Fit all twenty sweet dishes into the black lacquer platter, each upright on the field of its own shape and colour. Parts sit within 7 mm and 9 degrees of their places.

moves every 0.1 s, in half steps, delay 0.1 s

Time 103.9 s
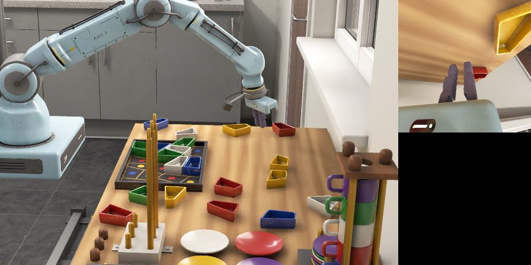C519 R549658724520597513450499586013e470568701

R578512540503530488500
R549508526500520492500
R525506513499510496500
R510502503501504498500
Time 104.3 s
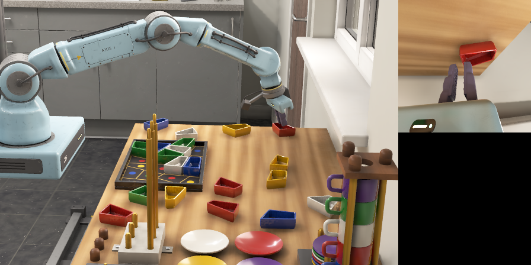C519 R566660733529595510470500595013e475586711

hold
hold
hold
R502510499
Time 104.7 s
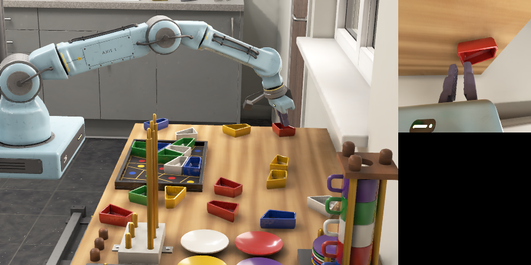C519 R567660733530595509472500596013e475588711

R502520499
R501528498
R500526500
R501520498
